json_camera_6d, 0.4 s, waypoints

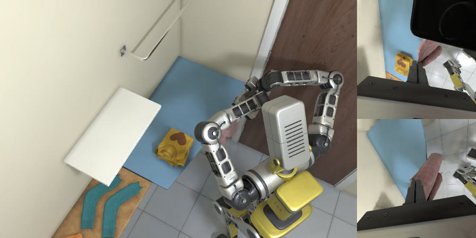R 323 -111 1553, -45 29 84, 73 66 16, 1. L 260 -27 1514, -42 26 87, 73 66 16, 2. Base. Camera 1554, 0 -50 -86
{"right": {"position": [0.323, -0.111, 1.553], "rotation": [0.512, -0.690, 0.511, 0.734, 0.661, 0.157], "gripper": 0.001}, "left": {"position": [0.260, -0.027, 1.514], "rotation": [0.534, -0.704, 0.468, 0.734, 0.661, 0.156], "gripper": 0.002}, "base": [0.000, 0.000, 0.000]}

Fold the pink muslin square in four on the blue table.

{"right": {"position": [0.323, -0.116, 1.545], "rotation": [0.514, -0.690, 0.510, 0.720, 0.670, 0.181], "gripper": 0.000}, "left": {"position": [0.260, -0.032, 1.505], "rotation": [0.533, -0.705, 0.468, 0.721, 0.668, 0.184], "gripper": 0.000}, "base": [0.000, 0.000, 0.000]}
